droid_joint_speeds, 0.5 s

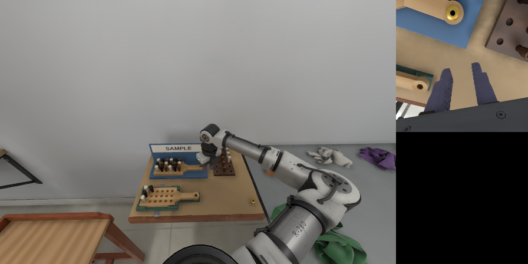R joints 62 92 -91 117 91 -89 19, 676 -29 100, 0 0 -100, 58 -81 0, 28. Torso joints 641. Base. Camera 257 4 647, 80 3 -60, 4 -100 0

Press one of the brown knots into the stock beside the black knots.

[0.13, -0.03, -0.07, -0.41, -0.04, 0.04, -0.48, 0.75, -0.003, 0.000, 0.000, 0.000]
